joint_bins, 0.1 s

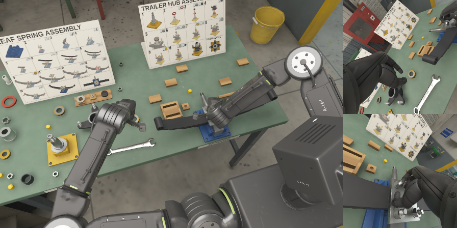R joints 113 2 -130 112 65 -75 139, 470 -12 92, 7 -3 -100, 91 -40 8, 15, tips 14 20 90, 14 59 92, 5 37 62, -8 34 55, -18 33 50. L joints 132 85 -123 123 89 -60 15, 453 308 233, 1 0 -100, -91 42 -1, 6, tips 12 -26 104, 13 -52 105, 5 -36 63, -8 -34 56, -18 -33 50. Torso joints 711. Base. Camera 38 318 988, 45 -17 -88, -30 -95 3

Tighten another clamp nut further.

129 132 126 132 119 135 121 42 128 128 128 128 127 128 128 128 128 128 128 128 128 128 128 128 128 128 128 128 128 128 17 128 128 128 128 128 128 128 128 128 128 128 128 128 128 128 128 128 128 128
